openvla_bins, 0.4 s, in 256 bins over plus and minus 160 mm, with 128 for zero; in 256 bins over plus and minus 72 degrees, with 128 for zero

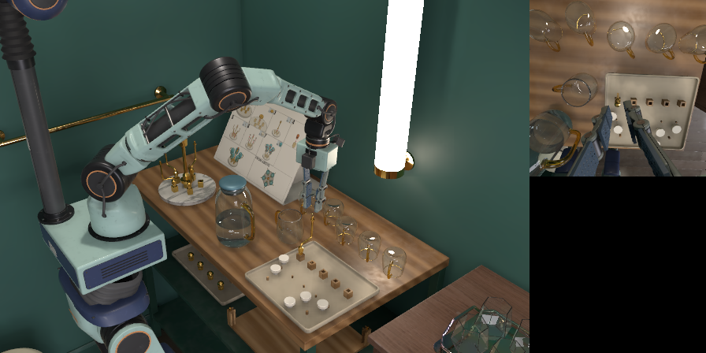R 135 72 1667, -3 87 48, 81 30 -50, 24. Base. Camera 1894, -2 -86 -51

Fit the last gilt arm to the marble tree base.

128 132 130 128 128 128 44 128 128 128
